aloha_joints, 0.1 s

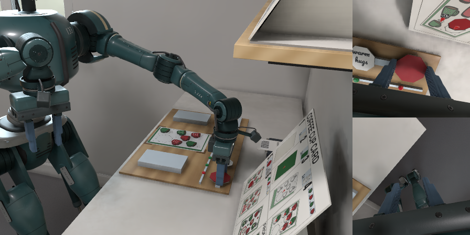R joints 79 61 -62 126 -83 108 -95, 350 -241 220, -1 0 -100, -34 -94 1, 45. L joints 75 10 -81 38 -104 82 -138, 622 144 29, 0 0 -100, 25 -97 0, 59. Torso joints 381. Base. Camera 952 -687 588, -47 79 -39, 85 52 3
[1.313, 0.178, -1.406, 0.663, -1.821, 1.440, -2.404, 0.53, 1.381, 1.061, -1.085, 2.207, -1.444, 1.888, -1.652, 0.41, 0.381, 0.000, 0.000, 0.000]

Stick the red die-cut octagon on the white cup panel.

[1.314, 0.179, -1.406, 0.659, -1.821, 1.440, -2.407, 0.48, 1.381, 1.061, -1.085, 2.207, -1.444, 1.888, -1.653, 0.41, 0.381, 0.000, 0.000, 0.000]
